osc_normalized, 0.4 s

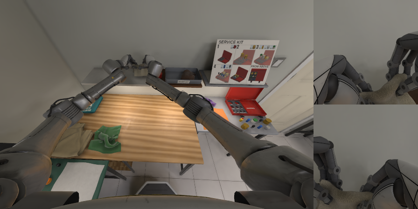R 906 96 427, 54 38 -75, 82 -3 57, 3, tips 17 42 134, 26 60 136, 8 62 137, -11 51 131. L 906 167 428, 50 -43 -75, -82 4 -57, 5, tips 16 -36 135, 25 -57 136, 2 -58 136, -11 -53 130. Base. Head 0 48. Camera 138 2 837, 66 0 -75, 0 -100 0

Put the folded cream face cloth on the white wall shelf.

[-0.066, 0.003, -0.086, 0.000, -0.012, -0.006, 1.00, 0.000, 0.000, 0.000, 0.000, 0.000, 0.000, 0.000, 0.000, 0.000, 0.000, 0.000, 0.000, -0.064, 0.002, -0.086, -0.001, -0.013, 0.002, 1.00, 0.000, 0.000, 0.000, 0.000, 0.000, 0.000, 0.000, 0.000, 0.000, 0.000, 0.000, 0.000, 0.000, 0.000, 0.000, 0.000, 0.000]
